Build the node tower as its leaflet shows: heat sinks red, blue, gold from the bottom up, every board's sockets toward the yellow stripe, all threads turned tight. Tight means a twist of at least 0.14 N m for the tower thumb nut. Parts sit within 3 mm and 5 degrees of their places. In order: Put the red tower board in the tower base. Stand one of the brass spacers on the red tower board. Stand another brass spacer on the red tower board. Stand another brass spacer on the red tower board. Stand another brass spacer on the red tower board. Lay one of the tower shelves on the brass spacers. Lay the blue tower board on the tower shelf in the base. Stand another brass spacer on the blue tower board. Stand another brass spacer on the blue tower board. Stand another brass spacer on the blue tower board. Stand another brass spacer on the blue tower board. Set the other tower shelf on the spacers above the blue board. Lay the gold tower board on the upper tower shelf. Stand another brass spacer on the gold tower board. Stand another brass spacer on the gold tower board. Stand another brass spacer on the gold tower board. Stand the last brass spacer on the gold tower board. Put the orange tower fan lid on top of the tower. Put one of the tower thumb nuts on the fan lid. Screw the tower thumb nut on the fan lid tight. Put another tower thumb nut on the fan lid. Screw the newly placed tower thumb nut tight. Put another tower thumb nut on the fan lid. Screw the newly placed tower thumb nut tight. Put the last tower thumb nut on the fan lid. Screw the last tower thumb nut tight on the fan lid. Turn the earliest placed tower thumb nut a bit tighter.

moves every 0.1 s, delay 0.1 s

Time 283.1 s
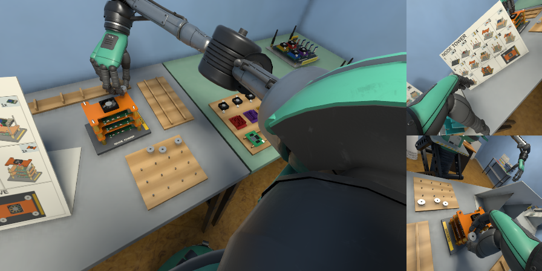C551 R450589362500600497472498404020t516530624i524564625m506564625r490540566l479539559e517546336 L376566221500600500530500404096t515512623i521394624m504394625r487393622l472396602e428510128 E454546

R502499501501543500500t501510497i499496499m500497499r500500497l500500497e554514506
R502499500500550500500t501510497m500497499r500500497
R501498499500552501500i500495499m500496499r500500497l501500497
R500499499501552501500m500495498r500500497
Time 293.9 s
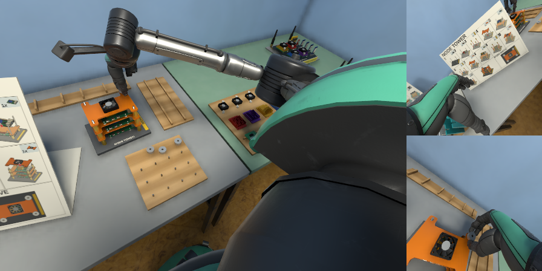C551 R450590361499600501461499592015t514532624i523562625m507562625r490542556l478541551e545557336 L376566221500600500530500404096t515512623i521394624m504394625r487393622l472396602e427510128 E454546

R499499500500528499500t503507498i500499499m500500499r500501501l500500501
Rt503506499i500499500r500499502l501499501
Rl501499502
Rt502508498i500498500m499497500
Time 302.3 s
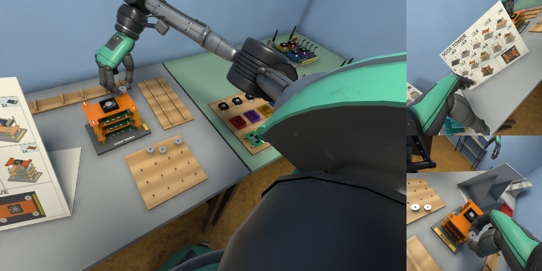C551 R450590362500600498428499430014t514534623i524564625m506562624r490540564l479539557e535552338 L376566221501600500530500404096t515512623i521394624m504394625r487393622l472396602e428510128 E454546

R500498499501552501500l501501498
R500499500501551501500m500496499r500500497l500500498
R500499499500550501500t502508498i499494498l500500498
R500499499500550501500r500501497l500500498e509505496
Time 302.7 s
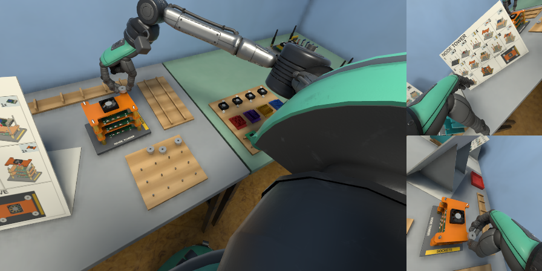C551 R450590361499600500400499499014t515533623i524563625m506561624r490540561l479540554e554551337 L376566221501600500530500404096t515512623i521394624m504394625r487393622l472396602e428510128 E454546

R499499499500551500500
R499499500500553500500r500501498l500501498
R498499500500553500500
R498499500501553500500
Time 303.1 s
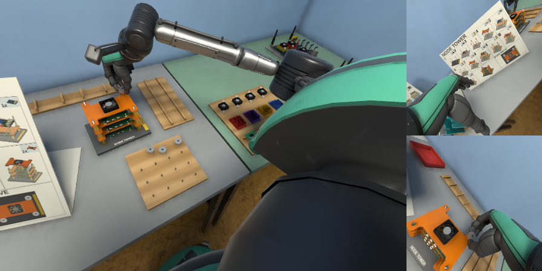C551 R450590361499600500426499567014t515533624i524563625m506561624r490541558l479540552e554554336 L376566221500600500530500405096t515512623i521394624m504394625r487393622l472396602e428510128 E454546

R498499499501551500500r499501499l500501499e457508501
R498499500500546499500
R499499500500533499500
R499499500500516499500i499497499m500498499r500501499
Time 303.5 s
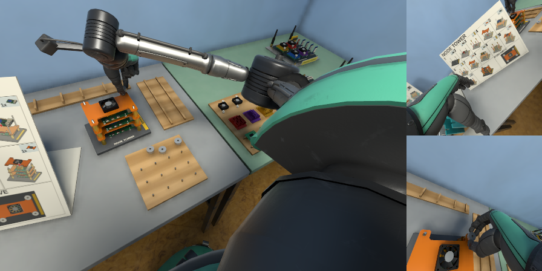C551 R450590361499600501489498599014t513532624i524562625m506560624r490542556l478542551e538558336 L376566221500600500530500404096t515512623i521394624m504394625r487393622l472396602e428510128 E454546

Rt504509498m500498500
hold
hold
R500499500499484499500t502505499i500498500m500499500
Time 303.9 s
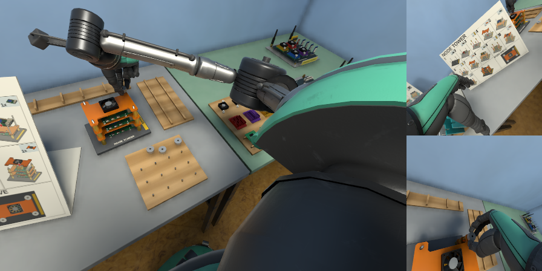C551 R450589361500600502503498600014t513532624i523562625m506561625r490543556l478542550e534558336 L376566221500600500530500404096t515512623i521394624m504394625r487393622l472396602e428510128 E454546

R500498501499467499500t499500500i501500500m500500499
R501496501500455499500t500499500i500501500m500501500e541487504
R501496501500450500500t499499500i500502500m500502500e542484503
R501497500499448500500t499499499i500503500m500503500e538485500
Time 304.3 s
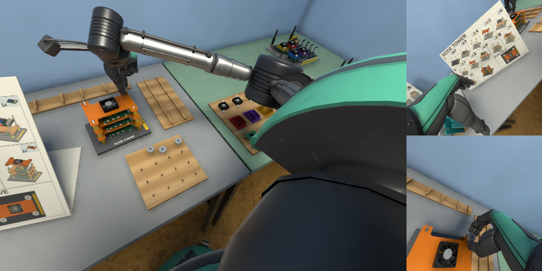C551 R450589361500600502463498593017t514530625i524562625m506562625r490543556l478542550e544556337 L376566221501600500530500404096t515512623i521394624m504394625r487393622l472396602e428510128 E454546

R501498501499447500500t499498499i500503500m500503500
R501498502499448500500t500497500m500504500r500499502l500499501
R502499502499449500500t501497500i500502500m500503500l501497503
R501499501499449501500i500502500m500503500r500500505l500499504
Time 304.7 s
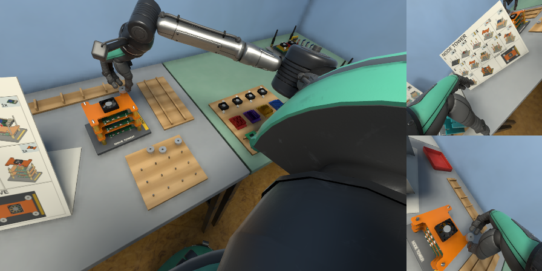C551 R450588361500600501409499542023t513528624i524566625m506565625r490542556l478542551e556551337 L376566221500600500530500404096t515512623i521394624m504394625r487393622l472396602e428510128 E454546

R500499501499449501500t501499500r500499504l500499503
R499501501499449500500r500497504l501499506
R499502500499448500500r500499505l501499504
R499502500499447500500t501500500l501500504
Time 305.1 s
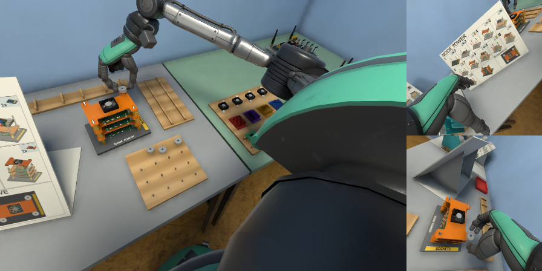C551 R450588362499600500405499470027t514526624i524567625m506568625r490540561l478539556e548552338 L376566221500600500530500404096t515512623i521394624m504394625r487393622l472396602e428510128 E454546

R499502500499448500500r500501503
R499503499499452500500
R499502499500458500500
R500501499500472500500
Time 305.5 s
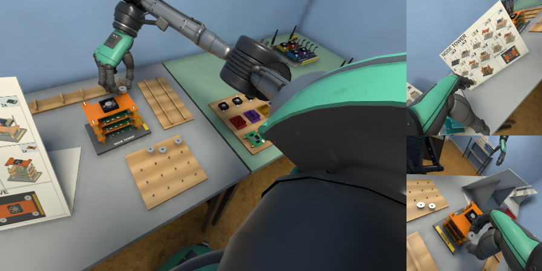C551 R450589362499600497451497413027t515526624i524567625m506568625r490540566l479539560e525550337 L376566221500600500530500404096t515512623i521394624m504394625r487393622l472396602e428510128 E454546

hold
R501500501501498499500
R501500501
hold
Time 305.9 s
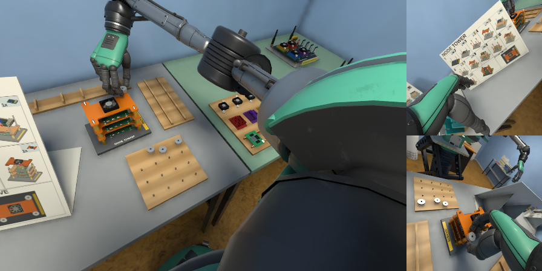C551 R450589362499600497474497404027t515526624i524567625m506568625r490541566l479539560e516546336 L376566221500600500530500405096t515512623i521394624m504394625r487393622l472396602e428510128 E454546

hold
Rt500503500i500497500m500496500
Rt500504500
R501500500500501500500i500497500m500495500
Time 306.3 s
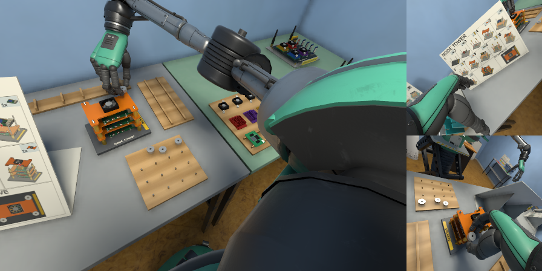C551 R450589362500600498474498404024t515527624i524566625m506566625r490541566l479539560e516546336 L376566221500600500530500405096t515512623i521394624m504394625r487393622l472396602e428510128 E454546

R501500500500503500500t500503500i500497500m500496500
R500500500500516500500t500499500i500501500m500501500
R500500500500531500500t500503499i500499500m500499499r500500499l500500499e540512507
R502499501501543500500t501508498i499497499m500496498r500500497l500500497
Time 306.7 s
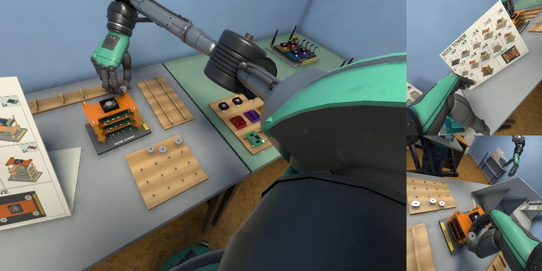C551 R450590362500600498458498409019t515529624i524564625m506563625r490541566l479539560e520548336 L376566221501600500530500404096t515512623i521394624m504394625r487393622l472396602e428510128 E454546

R502499500501550500500t501511497i499495499m500494498l501500497
R501499500500552501500t501508498r500500497
R501499500500553501500r500500497l501501498e552499498
R501499499500552501500i499495499l500500498
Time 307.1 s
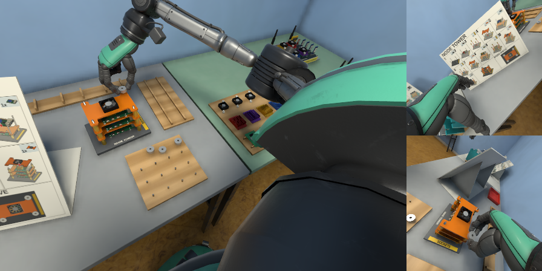C551 R450590362499600499409499459014t515533623i523564625m506562624r490540562l479539557e542553338 L376566221501600500530500404096t515512623i521394624m504394625r487393622l472396602e428510128 E454546

R500499499500551501500r500500497l500500498
R500499499501550501500l500500498e518500496
R500499499501550500500t501508498r500501497l500501498
R499499499500551501500
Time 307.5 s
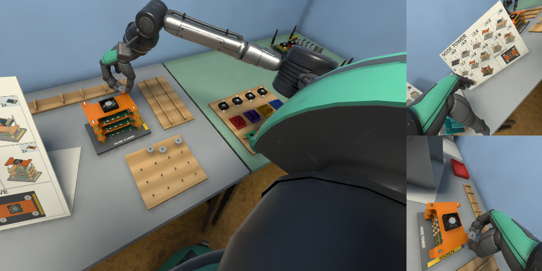C551 R450590361499600500405499531014t515533623i523563625m506561624r490540559l479540554e556551337 L376566221500600500530500404096t515512623i521394624m504394625r487393622l472396602e428510128 E454546

R499499500500552501500t502508498r500501498l500501498
R499499500500553500500
R498499500500553500500
R498499500501549499500t502509498i500495499r499501499l500501499e456509499
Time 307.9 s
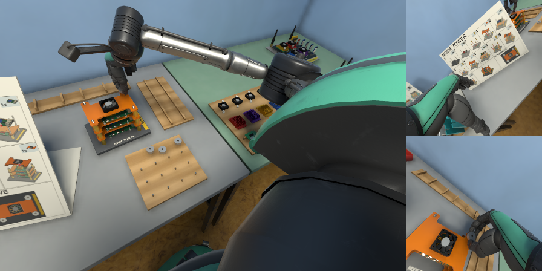C551 R450590361499600500453499588014t514532624i523563625m506561624r490541557l478541552e550555336 L376566221500600500530500404096t515512623i521394624m504394625r487393622l472396602e428510128 E454546

R498499499501543499500
R499499499500528499500
R499500500
R499500500500502499500t504508498i499497499m500497499r500501500
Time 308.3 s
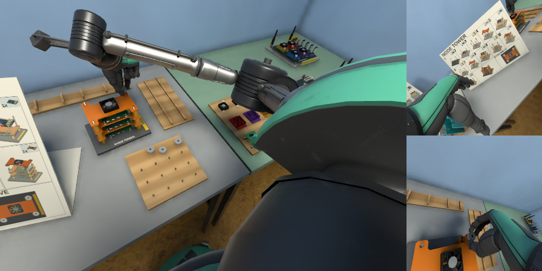C551 R450590361500600502502498600014t513532624i524562625m506561624r490542556l478542551e535559335 L376566221500600500530500405096t515512623i521394624m504394625r487393622l472396602e428510128 E454546

Ri499498499
Rt504506498m500498499
R499499501499487499500t501503500i500499500m500499500
R500498501499471499500t499500500i501500500m500501500r500499500
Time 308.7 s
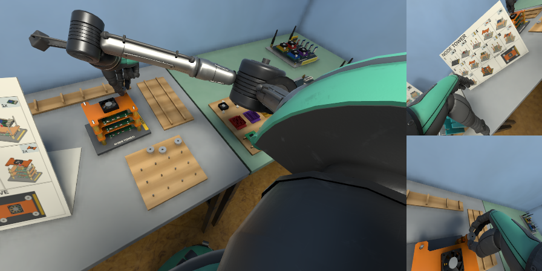C551 R450590361500600502501498600015t514532624i523562625m506561624r490543556l478542551e534559335 L376566221500600500530500404096t515512623i521394624m504394625r487393622l472396602e428510128 E454546

R500497501499458500500t499499500i500501500e539488505
R501496500500451500500t499499500i500502500m500502500
R502496500500447500500t499499500i500503500m500502500
R502497501499447500500t500497499i500504500m500504500
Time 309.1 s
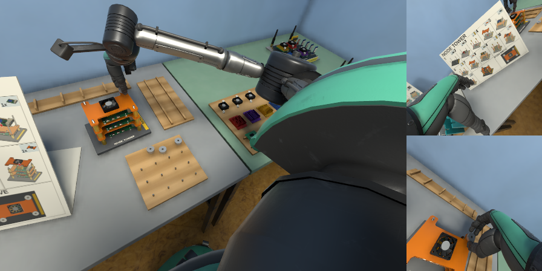C551 R450588361500600502442499581019t514529624i524564625m506563625r490542556l478542551e548555337 L376566221501600500530500404096t515512623i521394624m504394625r487393622l472396602e428510128 E454546

R501498501499448500500r500499502l500499501
R500498501499449501500t501497500m500503500r500497503l501497503
R500499502499449501500i500501500r500499506l500499504
R500500502499449501500l500499503
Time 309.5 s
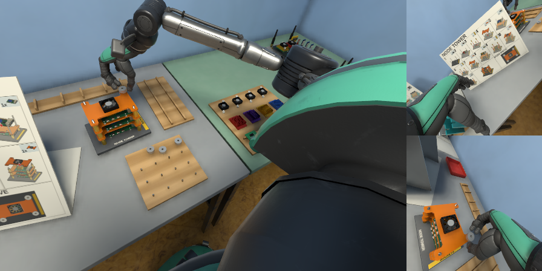C551 R450588361499600500402499519026t514526624i524567625m507567625r490540559l478540553e556551337 L376566221500600500530500404096t515512623i521394624m504394625r487393622l472396602e428510128 E454546

R500500501499449501500t501500500m500501500r500500503l500500502
R499501500499448500500r500500502l500501503
R499502500499447500500r500500502l500501503
R499503500499447500500r500500502l501500502
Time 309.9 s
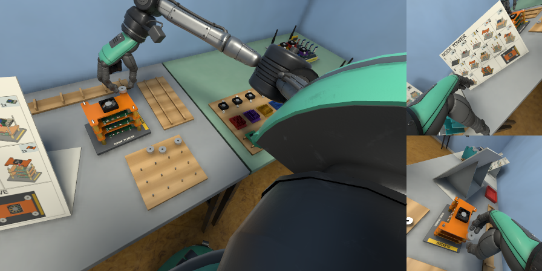C551 R450588362499600499415498447027t515526624i524568625m507568625r490540563l478540557e544553338 L376566221500600500530500404096t515512623i521394624m504394625r487393622l472396602e428510128 E454546

R499503499500451500500r500500502
R499502499500456500500r500500502l501499501
R500501500500469500500
hold
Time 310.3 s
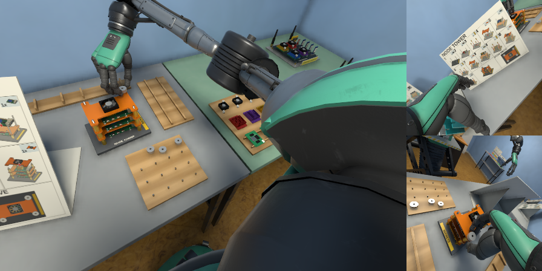C551 R450589362499600497468497405027t515526624i524568625m507568625r490540566l479540559e521549337 L376566221500600500530500405096t515512623i521394624m504394625r487393622l472396602e428510128 E454546

R501500500501497499500l500500501
hold
hold
Rt500504500i500496500m500496500
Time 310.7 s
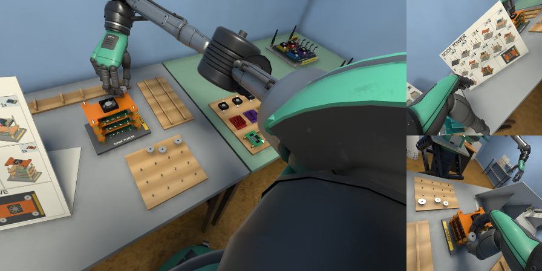C551 R450589362499600497474497404027t515526624i524568625m507568625r490540566l479539560e516547336 L376566221500600500530500404096t515512623i521394624m504394625r487393622l472396602e428510128 E454546

hold
Ri500496500
R501500500500501500500t500503500i500497500m500497500
R501500500500511500500i500499500m500499500r500500499l500500499
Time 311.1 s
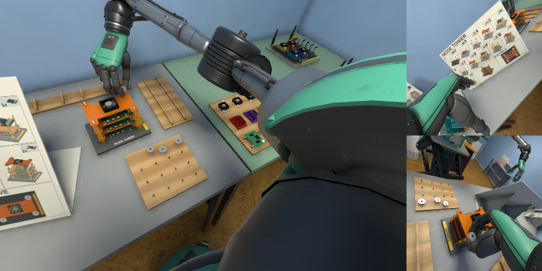C551 R450589362500600498474498404019t515530624i524563625m507564625r490540566l479540560e516547336 L376566221500600500530500404096t515512623i521394624m504394625r487393622l472396602e428510128 E454546

R500500500500525500500t501507498i500497499m500497499r500500497l500500498e533509507
R501499501500538500500t501510497i499496498m500496498l501500497
R502499501500547500500i499495499r500500497
R502499500501552500500m499496499r500500497l501501498
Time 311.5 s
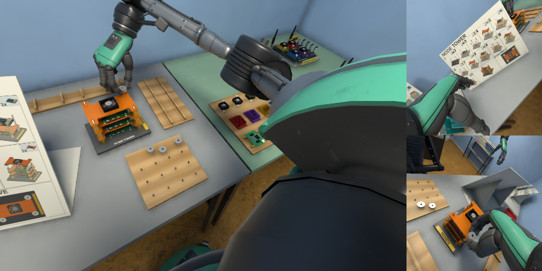C551 R450589362500600498437498422015t515533623i524562625m507562624r490540563l479540557e528550338 L376566221501600500530500404096t515512623i521394624m504394625r487393622l472396602e428510128 E454546

R501498500501553500500i499494498r500500497l500500498
R501498500500552501500r500500497l500500498
R500499500500551501500i499494498r500500497l500500498
R500499500501551501500l500501498e525490498
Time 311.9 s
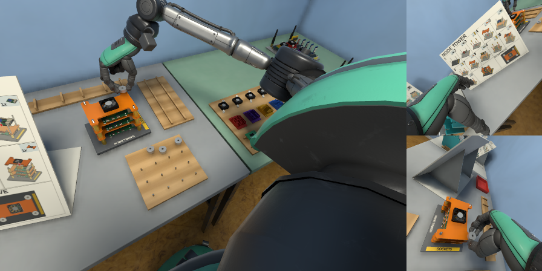C551 R451589361499600499401499488014t515533623i524562625m506561624r490540560l479540555e550553337 L376566221501600500530500404096t515512623i521394624m504394625r487393622l472396602e428510128 E454546

R500499500501551501500r500501498l500501498
R500499500500551501500t501508498r500501498l500501498
R499499500500552500500
R499499500500553500500
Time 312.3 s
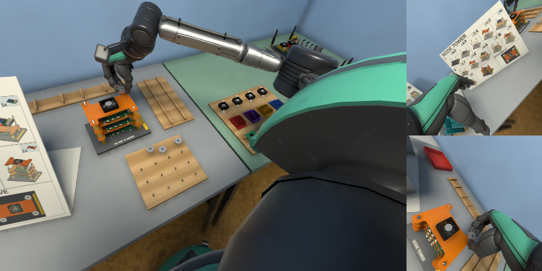C551 R450590361499600500419499558014t515533623i524562625m506561624r490541557l478541552e556551337 L376566221500600500530500405096t515512623i521394624m504394625r487393622l472396602e428510128 E454546

R499499500501553500500r500501499l500501499
R499499500501550500500
R499499500500545500500
R499499500500534499500t503509498r499502499
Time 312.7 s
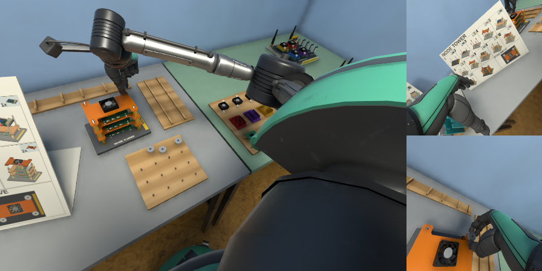C551 R450590361499600501479498598014t514532624i524561625m506561624r490541556l478542551e543556337 L376566221500600500530500404096t515512623i521394624m504394625r487393622l472396602e428510128 E454546

R500499500500518499500
hold
hold
Rt502505499i499496499m501499500
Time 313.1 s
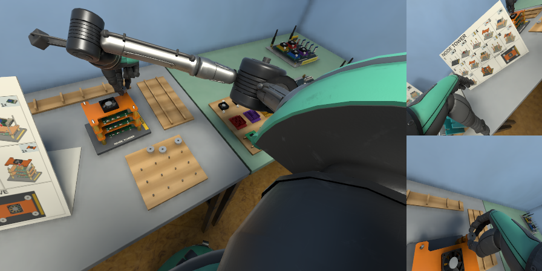C551 R450590361500600502503498600014t514532624i524561625m506561624r490543556l478542551e534559336 L376566221500600500530500404096t515512623i521394624m504394625r487393622l472396602e428510128 E454546

Rr500500501
R500499500500493500500t501503500i499498500m500499500e507495503
R500498501500478500500t500501500i500499500m499500500r500500499
R501497501500463500500t500500499i500501500r500500499
